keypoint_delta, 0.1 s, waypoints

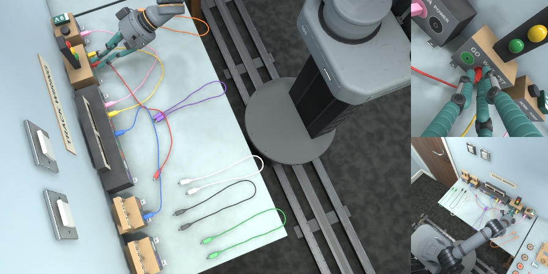R -336 1030 530, -80 48 -35, -44 -88 -19, 17. Base. Camera 1078, 0 96 26, 100 0 0

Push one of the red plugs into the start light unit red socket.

R500501501502503499499494497 B500499500
